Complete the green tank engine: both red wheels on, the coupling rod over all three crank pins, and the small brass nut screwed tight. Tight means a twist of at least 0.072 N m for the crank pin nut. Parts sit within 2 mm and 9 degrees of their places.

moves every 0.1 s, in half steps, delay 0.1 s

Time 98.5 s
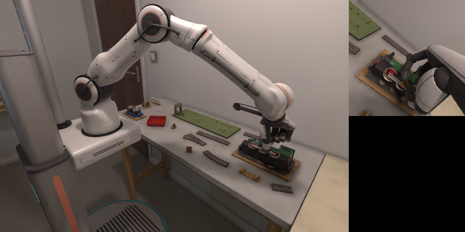C525 R592612411501600501564498576000t514556655i535577657m509563599r486559589l469557580e489495407

Ri496492495
Rt509506496i496492495
Rt510507496
Ri496492495
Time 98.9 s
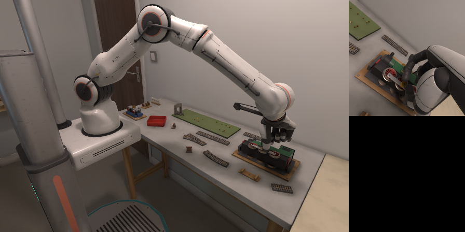C525 R593611411501600501564498576000t515555655i533578657m509563599r486559589l469557580e489495407

Rt511507495
hold
Rt504496499i500502499
Rt502494500i501505500
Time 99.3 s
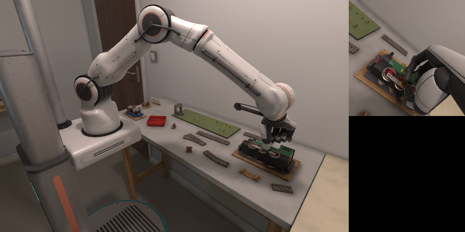C525 R593612411501600501564498576000t517554655i530578657m509563599r486559589l469557580e489496407

Rt501494500i502505500
Rt497497500i503502500
Rt494501500i505499500
Rt493504500i507496500
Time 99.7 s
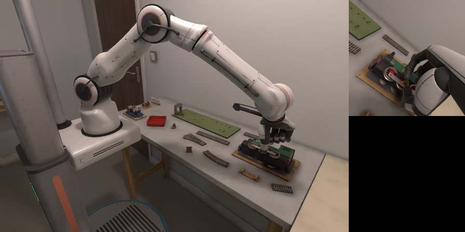C525 R592612411501600501564498576003t516549654i534583656m509563599r486559589l469557580e489495407

Rt494505500i505496500
Rt499505499i501495499
Rt504508498i496492497
Rt508510497i493490496
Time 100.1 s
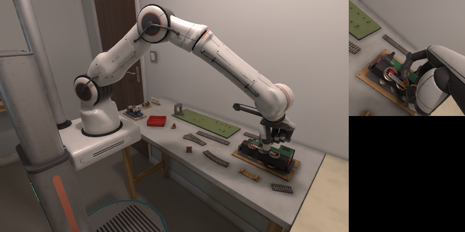C525 R592612411501600501564498576000t513555654i538577656m509563599r486559589l469557580e489495407

Rt509507499
hold
hold
Rt508506497
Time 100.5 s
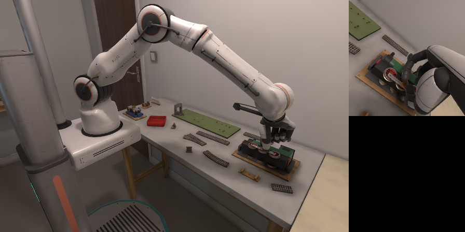C525 R592611411501600501564498576000t514556655i536577657m509563599r486559589l469557580e489495407

hold
Ri496492495
Rt509506496
Ri496492495
hold
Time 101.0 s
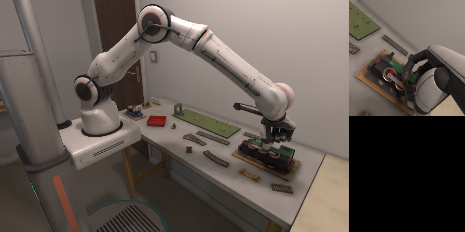C525 R593612411501600501564498576000t515555655i534578657m509563599r486559589l469557580e489495407

Rt501499500i500500499
Rt500497500i502502500
Rt498495500i503503500
hold
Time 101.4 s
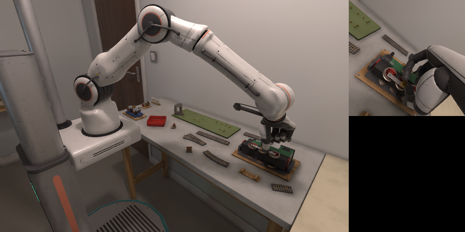C525 R592612411501600501564498576000t514552655i536580657m509563599r486559589l469557580e489495407

Rt497499500i503500500
Rt497501500
Rt497502500i502498500
Rt499503499i500497499
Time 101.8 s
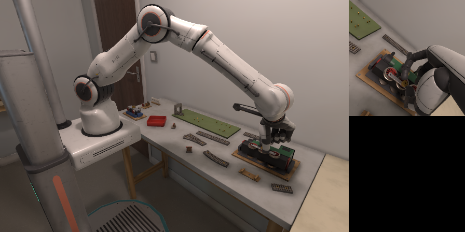C525 R592612411501600501564498576000t511552655i539579657m509563599r486559589l469557580e489495407

Rt503506499i497494498
Rt507509497i494491496
Rt509510497i493490496
Rt509506498i495492496
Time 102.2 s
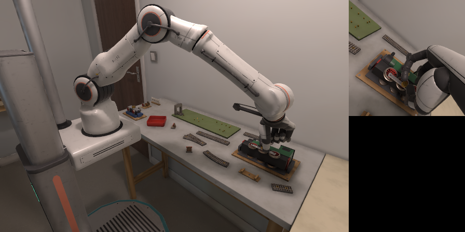C525 R592612411501600501564498576000t513556654i537576657m509563599r486559589l469557580e489495407

hold
hold
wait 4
Ri495492495
hold
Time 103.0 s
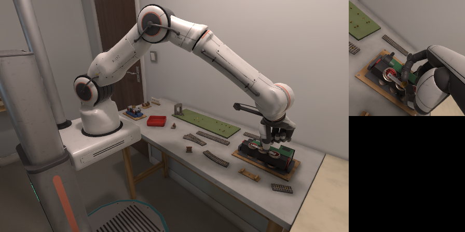C525 R592612411501600501564498576000t514556655i536577657m509563599r486559589l469557580e489495407

Rt505506497i497493496
Rt500501498i501498498
Rt497497499i504502499
Rt497496500i502503500
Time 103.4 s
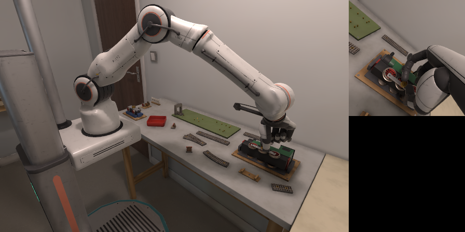C525 R592612411501600501564498576000t513554654i538578656m509563599r486559589l469557580e489496407

Rt501494501i498505501
Rt507493500i493506500
Rt510494500i490505500
Rt499500500i501500500
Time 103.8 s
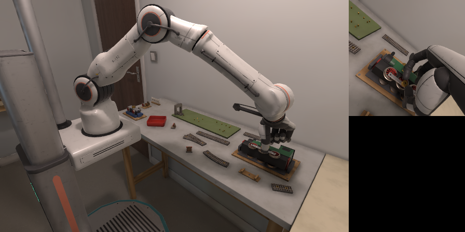C525 R592612411501600501564498576006t521547654i530584656m509563599r486559589l469557580e489495407

Rt500501500i499501500m500499503r500499501l500500501
Rt504500500i495502500m500499506r499500503l501498504
Rt507499500i493503500r499500503l501498504
Rr500500503l501499503
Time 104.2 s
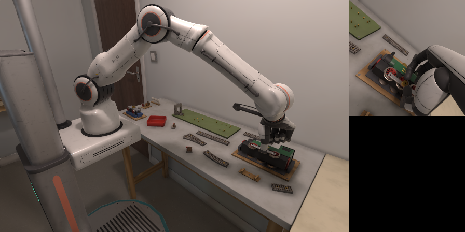C525 R592612411501600501564498576005t524547655i526586657m509562605r486559592l470555583e489495407

R496496503i498500500r500499502
R497496505i499500500l500500501
Rr500499501
hold
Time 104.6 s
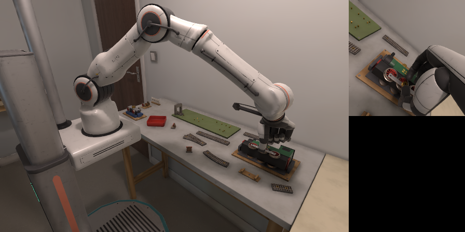C525 R592612411501600501564498576006t524547655i525586657m509562605r486558593l470555585e489495408

hold
Rt500505500i500496500
Ri500495500
Rt501500500i500495500
Rt500499500i501495500
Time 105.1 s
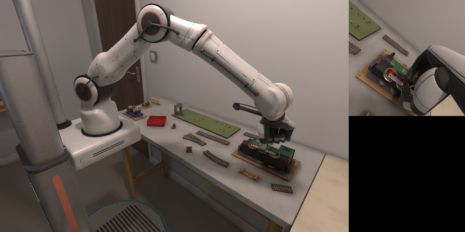C525 R592612411501600501564498576001t524549655i526582657m509562605r486557594l470555585e489495407

Ri501495500
Rt500499500i501495500
Rt500501499i500499499
Rt500505498i500497497m500500499r500500498l501501499
Rm500500496r500500496l501501497
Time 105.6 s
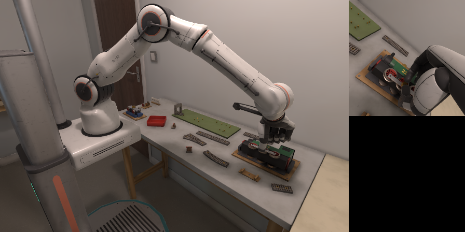C525 R592612411501600501564498576000t524548654i526579656m509562605r486557593l470555584e489495408

Ri500496499r500500496l501500496
Ri501496499m500500495r500500496l500500496
Rt501506498i501495498m500500496r500501496l500501497
Rm500500496l500501497
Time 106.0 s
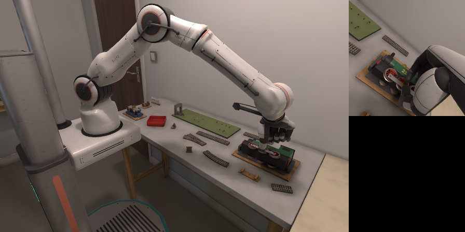C525 R592612411501600501564498576000t524549655i526578657m509562598r486558587l470557579e489495408

Rt501507497i501494497m500500496r500501497l500501497
Rm500500496r500501497l500501497
hold
Rt501509496i501493496m500501497r499501497l500501498
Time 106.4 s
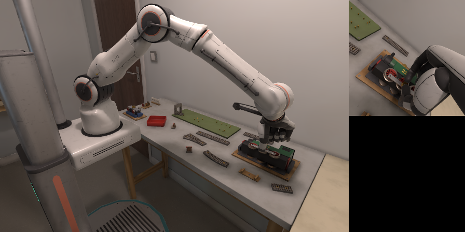C525 R592612411501600501564498576000t524549655i526579657m509563593r486559583l469558575e489495408

hold
Rt501510496i501492496m500501497r500501497l500501498
hold
Rm500501497r500502498l501501498
R497500501
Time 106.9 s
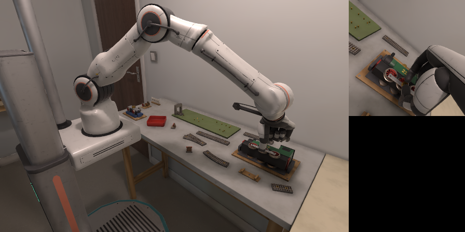C525 R592612411501600501564498576001t524549655i526579657m509564590r486560581l469559573e489495408

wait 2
Rt501506497i501494497m500500502r500500501l500500501
Rt500497500i500503500m500500503r500499503l500499502
Rt499495500i501505500m500499504r500499504l501499503
Rt495496500i505504500m500499504l501499503
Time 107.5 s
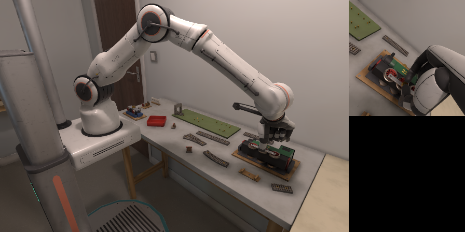C525 R592612411501600501564498576004t524547655i526581656m509564592r486560583l469559575e489495408

Rt491500500i509500500r500500503
Rt488505500i510495500m500500503l500500502
Rt491507500i507494500r500499502
Rt498507499i502493499m500500502l501500502
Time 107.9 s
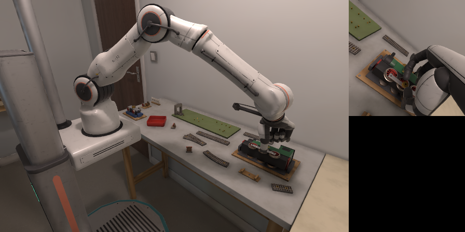C525 R592612411501600501564498576000t511550655i538578657m509563596r486560586l469558578e489495408

Rt505509498i496491497r500500502
Rt508510498i493490496m500500501
Rt508507499m500500501r500500501
Rt509506498
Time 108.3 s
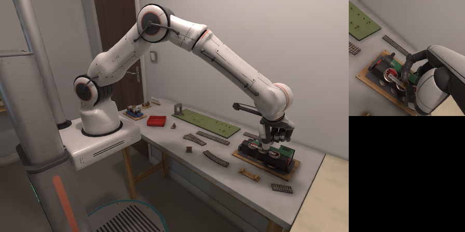C525 R592612411501600501564498576000t513554655i536575657m509563597r486559588l470558579e489495408

Ri496492495m500500501r500500501l500500501
Rt509507496
Rt510507496i496492494
Rt511507496i496492494
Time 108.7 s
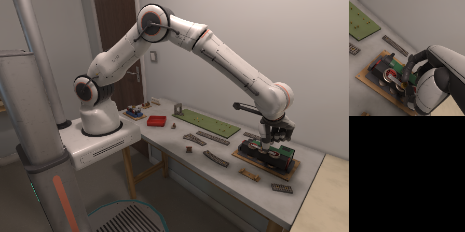C525 R592611411501600501564498577000t514553655i534576658m509563598r486559589l469558580e489495408

Ri496492494
Rt511508495m500500501
Ri497492495
Rt508508495
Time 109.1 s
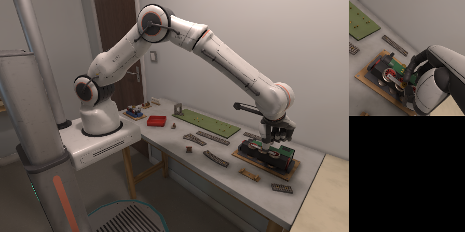C525 R593611411501600501564498577000t516552655i530577657m509563599r486559589l469558580e489495408

Rt506502497i500497497
Rt504495499i502504499
Rt503493500i502505500
Rt502495501i500505501
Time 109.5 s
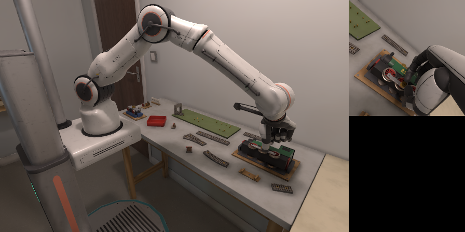C525 R592612411501600501564498576003t520548654i530580656m509563599r486559589l469558580e489495408

Rt502497501i498503501
Rt503498500i497501500
Rt503499500
Rt500501500i500501500m500500501
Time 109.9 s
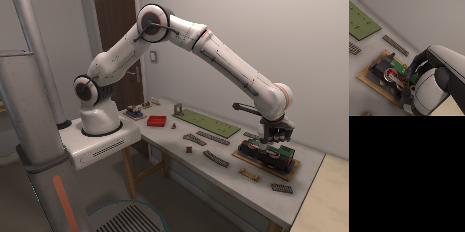C525 R592612411501600501564498576007t523544655i527583657m509563599r486559589l469558580e489495408

Rt501502500i498503500m499499506r500498504l500499502
Rt502502500i498503500m499499506r500498505
R497496501i498503500l500499502
R496480498t501494500i499507500l500499502
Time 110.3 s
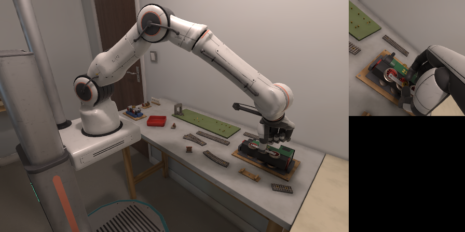C525 R592612411501600501564498576006t524546655i525586657m509562605r486557593l469557582e489495408

R495460497501500498500t499488502i498512500
R490452493509502491500t498484504i497516504l501499501
R485458490520502483500t496484512i497517514l501499501
R482462486525500479500t497486517i498512519l501499501
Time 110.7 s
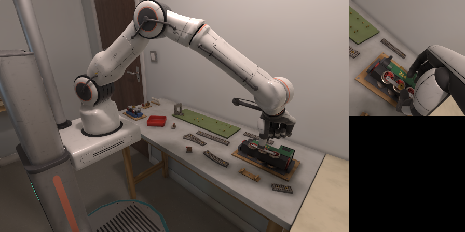C525 R591603410508599508565489575032t522530661i522605663m508562605r486557594l470556584e484490406

R482460484525500477500t502486516i500508514
R481458481526502480500t502492509
R477460479526502480500t501497503i500505502
R476462481527502478500t499500500
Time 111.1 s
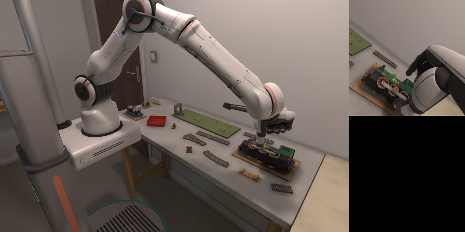C525 R588594407524593526562465570050t523517677i522614678m508562605r486557594l470555584e479487401

R474462480527502478500t499499500
R477462479525500479500t499499500
R479464480525500479500
R483470484524500481500
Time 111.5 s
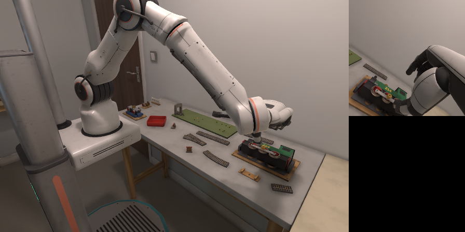C525 R584586404538583540555445562052t521516677i521617678m508562605r486557594l470555584e475487395

R486474488522500484500
R491480495517500489500
R494486499511500492500
R497492501506500497500
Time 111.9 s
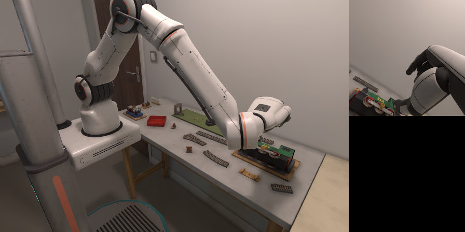C525 R582580402547572550549431553052t521516677i521617678m508562605r486557594l470555584e475489392

hold
hold
hold
hold
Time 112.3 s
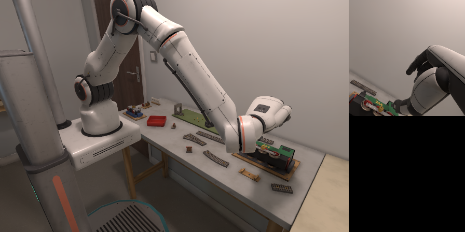C525 R582579402548571552548429552052t521516677i521617678m508562605r486557594l470555584e475489391

hold
R498500504
R499500506
hold
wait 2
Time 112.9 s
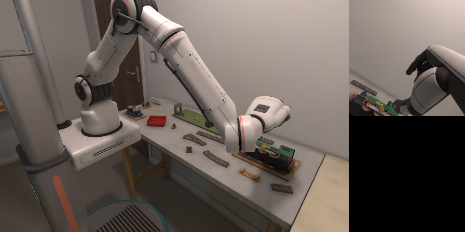C525 R583580403548571552548429552052t521516677i521617678m508562605r486557594l470555584e475489392

hold
hold
hold
hold
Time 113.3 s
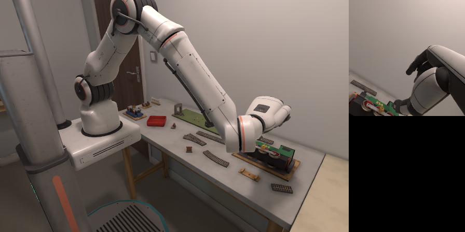C525 R583580402548571552548429552052t521516677i521617678m508562605r486557594l470555584e475489392

hold
hold
hold
hold
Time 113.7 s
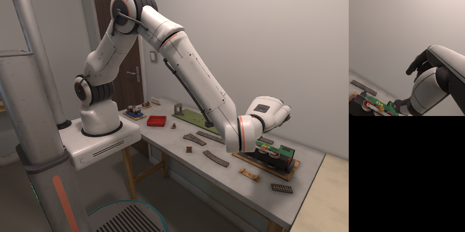C525 R583580402548571552548429552052t521516677i521617678m508562605r486557594l470555584e475489392

done
